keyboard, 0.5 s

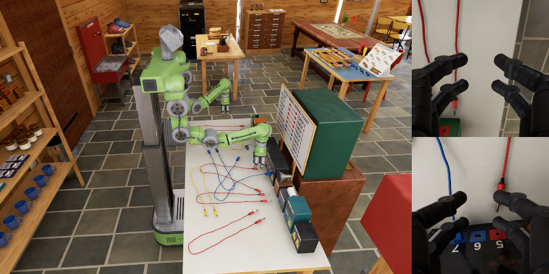R 296 1036 1172, -4 100 0, 5 0 100, 30, tips 18 -23 146, 18 23 147, -18 23 146, -18 -23 147. L 127 1015 1783, 0 100 0, -5 0 100, 30, tips 18 23 147, 18 -23 147, -18 -23 147, -18 23 147. Base. Camera 1918, -1 57 82, 100 3 0

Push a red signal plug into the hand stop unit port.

R> a19 f28 w34 e6 j1 x1
